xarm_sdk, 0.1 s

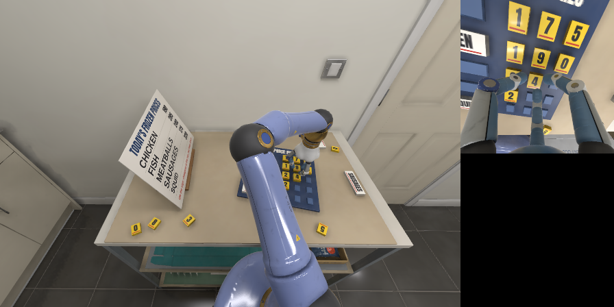R 537 -134 72, 4 -2 -100, -48 -88 -1, 28, tips 0 -28 146, 17 10 147, -16 9 147. Base. Camera 21 152 681, 70 1 -71, 1 -100 0
arm.set_servo_cartesian([537.5, -134.2, 71.5, -179.5, -2.7, -28.9])
arm.set_gripper_position(167)
arm.move_thumb(0.0, -27.9, 146.1)
arm.move_index(17.1, 9.6, 147.3)
arm.move_middle(-16.0, 9.1, 146.9)
base.move(0.0, 0.0, 0.0)

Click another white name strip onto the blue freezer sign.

arm.set_servo_cartesian([573.1, -143.8, 80.7, -181.2, -6.5, -7.0])
arm.set_gripper_position(131)
arm.move_thumb(0.0, -22.4, 145.1)
arm.move_index(13.2, 7.6, 144.7)
arm.move_middle(-12.6, 7.1, 144.3)
